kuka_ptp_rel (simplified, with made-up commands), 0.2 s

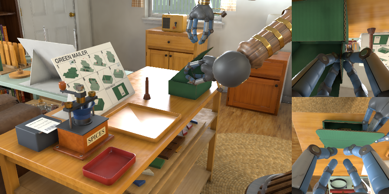R joints 34 85 -85 108 83 -95 27, 651 -68 278, 8 0 -100, 69 72 6, 29, tips 0 -24 179, 25 0 179, 0 25 179, -25 0 179. L joints 52 60 -126 128 -24 -75 46, 642 61 130, 91 -18 -38, -13 74 -66, 7, tips 0 19 176, 7 2 177, -3 -8 177, -18 3 175. Torso joints 354. Base. Camera 165 1340 537, 46 -81 -37, -87 -50 0

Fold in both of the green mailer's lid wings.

R: PTP_REL {A1 -4.66, A2 0.53, A3 0.14, A4 -6.56, A5 3.25, A6 -1.05, A7 0.30}
R: GRIP(29.3)
L: PTP_REL {A1 -0.05, A2 0.04, A3 0.11, A4 0.19, A5 0.12, A6 -0.18, A7 -0.13}
L: GRIP(0.0)
SET_torso({t1 -1.3})
